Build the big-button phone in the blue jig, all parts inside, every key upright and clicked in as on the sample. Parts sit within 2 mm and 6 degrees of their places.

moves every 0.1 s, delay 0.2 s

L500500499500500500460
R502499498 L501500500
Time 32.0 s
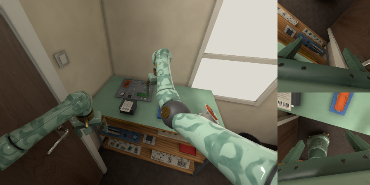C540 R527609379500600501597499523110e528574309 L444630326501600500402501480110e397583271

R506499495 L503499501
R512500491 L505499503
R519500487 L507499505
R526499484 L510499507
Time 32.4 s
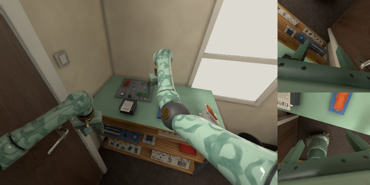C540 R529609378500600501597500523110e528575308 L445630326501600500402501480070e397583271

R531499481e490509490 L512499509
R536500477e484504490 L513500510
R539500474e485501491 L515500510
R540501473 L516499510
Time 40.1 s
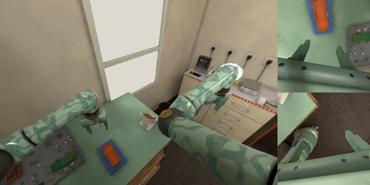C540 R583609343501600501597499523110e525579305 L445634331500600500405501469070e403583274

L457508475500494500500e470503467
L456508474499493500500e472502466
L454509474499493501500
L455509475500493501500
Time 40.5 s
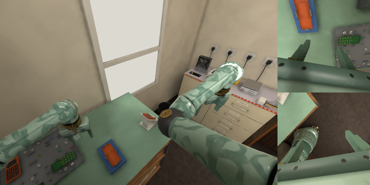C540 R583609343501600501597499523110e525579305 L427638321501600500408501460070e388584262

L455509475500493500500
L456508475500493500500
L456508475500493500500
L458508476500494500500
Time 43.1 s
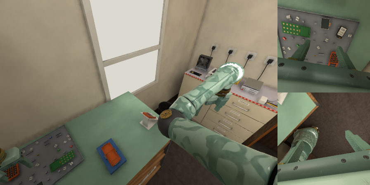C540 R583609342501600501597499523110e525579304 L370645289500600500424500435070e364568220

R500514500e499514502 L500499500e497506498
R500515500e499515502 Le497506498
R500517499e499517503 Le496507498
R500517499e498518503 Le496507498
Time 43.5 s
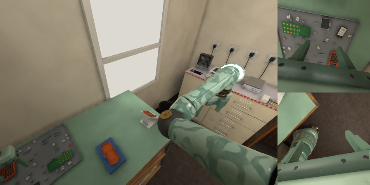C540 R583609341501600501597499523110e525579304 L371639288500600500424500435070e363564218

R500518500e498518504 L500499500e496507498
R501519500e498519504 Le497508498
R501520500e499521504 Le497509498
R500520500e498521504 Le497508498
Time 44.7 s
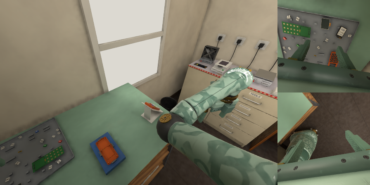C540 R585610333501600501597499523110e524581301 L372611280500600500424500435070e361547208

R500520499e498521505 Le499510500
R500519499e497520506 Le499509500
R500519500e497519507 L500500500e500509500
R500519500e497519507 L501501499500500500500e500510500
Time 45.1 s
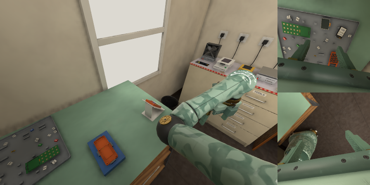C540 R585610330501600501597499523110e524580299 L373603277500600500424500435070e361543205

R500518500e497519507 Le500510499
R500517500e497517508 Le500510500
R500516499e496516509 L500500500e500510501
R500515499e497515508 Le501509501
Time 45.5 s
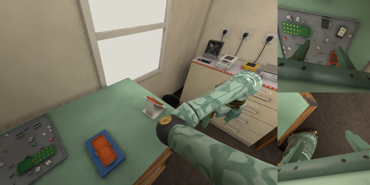C540 R586609326501600501597499523110e523579298 L374594273500600500424500435070e362537201

R501513499e498514506 Le501508501
R501511500e499511505 Le501506501
R501511500e499511504 L501501499e501505501
R500509500e499510503 Le501504501
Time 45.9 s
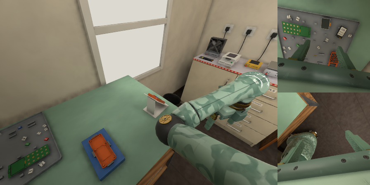C540 R587608322501600501597499523110e523578298 L375586269500600500424500435070e363533197

R500507499e499508503 Le500504501
R500505499e499506502
R500504499e500504501
Re500503501
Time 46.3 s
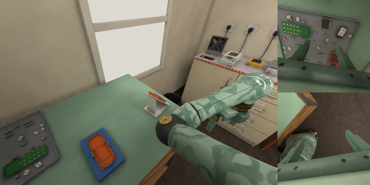C540 R587607320501600501597499523110e523578298 L375582267500600500424500435070e364531195

hold
hold
hold
L499499498500507500500
L496498496501515501500
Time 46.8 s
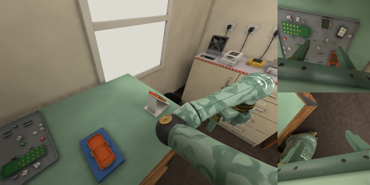C540 R587607320501600501597499523110e523578298 L375581267500600500424500435070e364531195

L493498492502528502500
L490500488503540503500
L487505484504546503500
R500500500 L484511481505550502500
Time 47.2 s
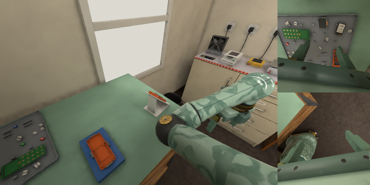C540 R587607320501600501597499523110e523578298 L373580265499600502410500456070e365528192

L484524480505551501500
L485536480505551500500e509512476
L488543483505549499500e505516484
L491544486504546498500e501515492
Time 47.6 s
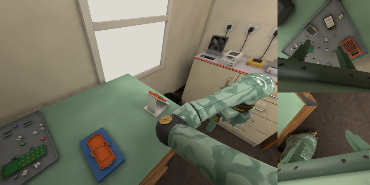C540 R587607320501600501597499523110e523578298 L367586258501599510404498527070e370527180

L494538489503536499500
L496530492502526499500
L498520495501515500500
L499512498
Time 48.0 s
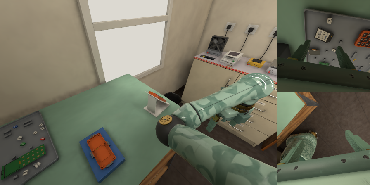C540 R587607320501600501597499523110e523579298 L363605252512598513441496580070e371533175

L500505499500501500500
hold
hold
hold
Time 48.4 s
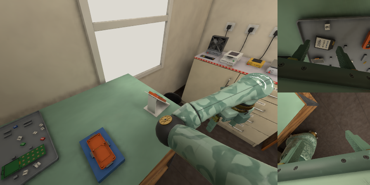C540 R587607320501600501597499523110e523579298 L362611251514598512452496588070e370535176

L500500500
L501501501500500500492
L502503502501500501500
L502504503
L502504502
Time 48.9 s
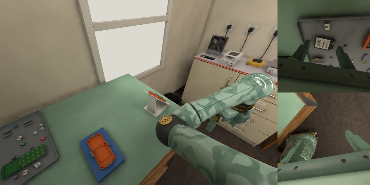C540 R587607320501600501597499523110e523579298 L362612251514598512452496588062e370535177

L501504500
L501505500
L501504500
hold
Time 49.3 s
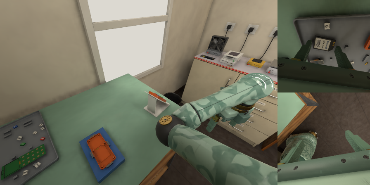C540 R587607320501600501597499523110e523579298 L363614252513598513452495588062e370535178

L500500500500500500460
L500499500500500500460
L500499500500500500460
L500500499500500500490
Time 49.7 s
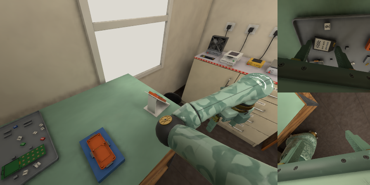C540 R587607320501600501597499523110e523579298 L363615252513598513452495588053e369535178

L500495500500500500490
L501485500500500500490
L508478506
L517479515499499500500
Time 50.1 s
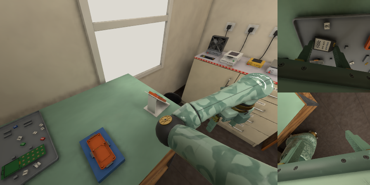C540 R587607320501600501597499523110e523579298 L363613252513598513452495588053e370535178

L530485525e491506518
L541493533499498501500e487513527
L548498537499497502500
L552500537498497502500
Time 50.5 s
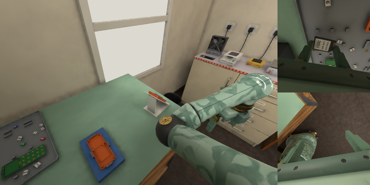C540 R587608320501600501597499523110e523579297 L373605260513598512451496587053e368535181

L555500535498496502500
L555500532497496502500
L557500529497495502500
L558500527497495502500
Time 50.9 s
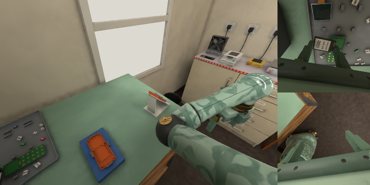C540 R587607320501600501597499523110e523579297 L396605276508599509447497584053e362543201

L559499523497495502500e513515571
L561499521497495502500e521508573
L562499519497496502500
L563500516498496501500
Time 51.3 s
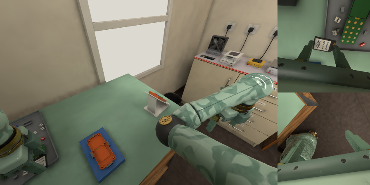C540 R587607320501600501597499523110e523579297 L422605287504600505441499580053e364553232

L563499512499497501500
L562499510499498500500
L555499508499498500500
L542499504499498500500
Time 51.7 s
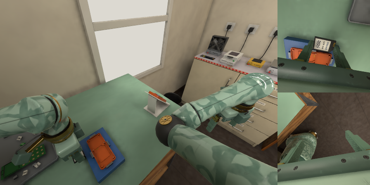C540 R587607320501600501597499523110e523579298 L453605294500600501437499577053e385552267

L527501501
L513504501
L504505500
hold
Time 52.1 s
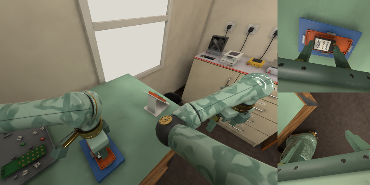C540 R587607320501600501597499523110e523579298 L465606295499600500435500576053e395551276

hold
hold
L500502500499500500500e500506499
L500504500
L500504499
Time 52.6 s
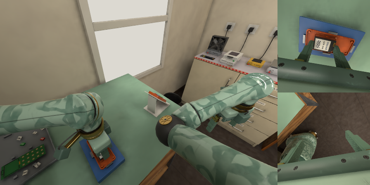C540 R587607320501600501597499523110e523579298 L466607295500600500435500576053e396552276

L500504499
L500503499
L500502500
L500502500
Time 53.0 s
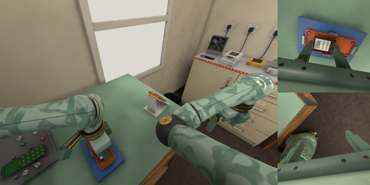C540 R587607320501600501597499523110e523579297 L466609295500600499435501576053e396555276

hold
hold
L501500500
hold
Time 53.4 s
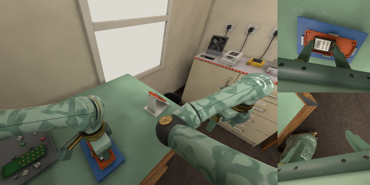C540 R587607320501600501597499523110e523579297 L466610295500600499435501576053e396556276

L501500500
hold
L500501500500500500510
L500500499500500500507
L500499499
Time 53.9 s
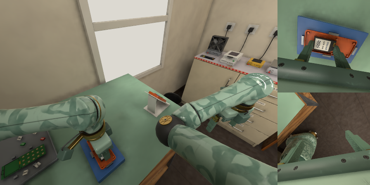C540 R587607320501600501597499523110e523579298 L466610295500600499435501576053e396556276

hold
hold
hold
hold
L492493500
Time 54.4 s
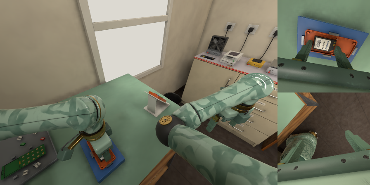C540 R587607320501600501597499523110e523579297 L466610295500600499435501576060e396556276

L481487500
L465490500
L450496501500500500508
L441499501
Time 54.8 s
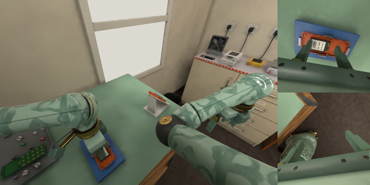C540 R587607320501600501597499523110e523579297 L460606295500600499435501576060e393553274

L438500501500499500500e464504456
L436500501
L437500501
L440499501501499501500
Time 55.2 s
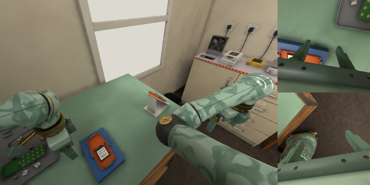C540 R587607320501600501597499523110e523579298 L434606296501600499435501576068e376553257

L445500501
L457506501
L470511501
L485511500
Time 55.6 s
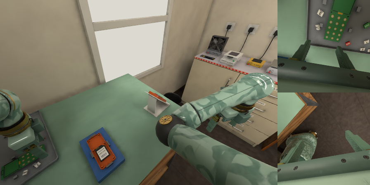C540 R587607320501600501597499523110e523578298 L409606298501600500434500575068e367553240

L495509500
L500505500
hold
hold
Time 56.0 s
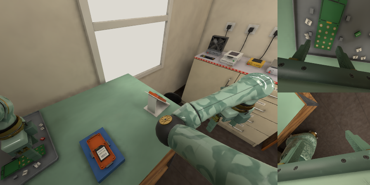C540 R587607320501600501597499523110e523579298 L403611298500600500434500575068e365554235

hold
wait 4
L501503500499500500491
L501506500
L500507499
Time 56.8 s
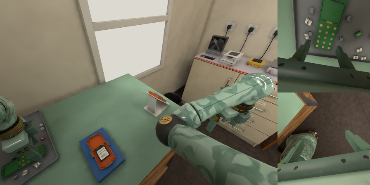C540 R587607320501600501597499523110e523579298 L403611298500600500434500575068e365554235

L499505499
L500503499
L500501500500500500460
L500500500500500500460
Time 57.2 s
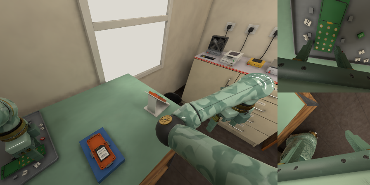C540 R587607320501600501597499523110e523579298 L403614298500600499434501575059e366556236

L500499499500500500490
L500499499500500500490
L500498500500500500490
L501490500
L504481499501502500500
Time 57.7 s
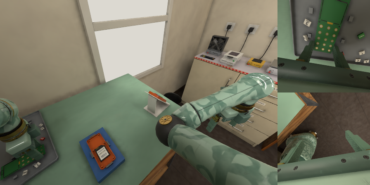C540 R587607320501600501597499523110e523579298 L403614298500600499434501575050e366556236

L514477497500509500500
L527478496500518500500
L543486496500528500500
L555495494500536500500
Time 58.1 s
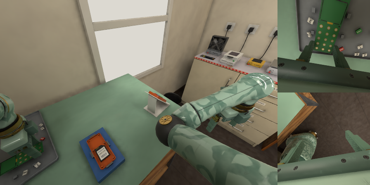C540 R587607320501600501597499523110e523579298 L406608297500600500439500579050e366553237

L562500493500542500500
L563500492499544499500
L563500492499543499500
L562500492500542499500
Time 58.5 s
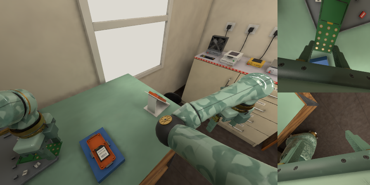C540 R587607320501600501597499523110e523579298 L428604295500600500487500599050e372555249

L561499493501541500500e540513540
L555499493500537499500
L543500494500529499500
L531501496500520499500
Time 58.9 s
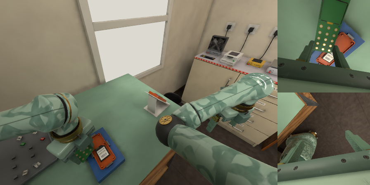C540 R587607320501600501597499523110e523579297 L455604291500600500550500587050e387559268

L517502498500511499500
L506504499500504500500
L501503499
hold
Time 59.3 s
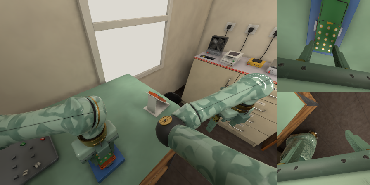C540 R587608320501600501597499523110e523579297 L470605289500600499576500565050e399562276

hold
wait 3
L499500499
hold
hold
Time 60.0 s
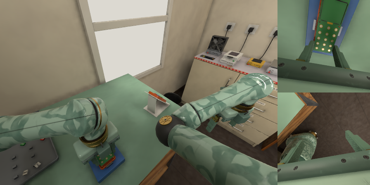C540 R587608320501600501597499523110e523579297 L470606289500600499576500565050e399563276

hold
L500501500501501500500
L500503499
L500504499
L500504499
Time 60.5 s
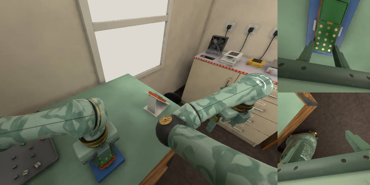C540 R587608320501600501597499523110e523579297 L470606289500600500576500565050e399563276

L500503500
L500503500
hold
L501502499
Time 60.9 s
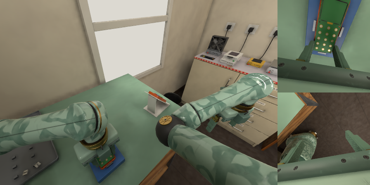C540 R587608320501600501597499523110e523579297 L470608289500600500576500564050e399565276

hold
hold
hold
L500500500500500500510
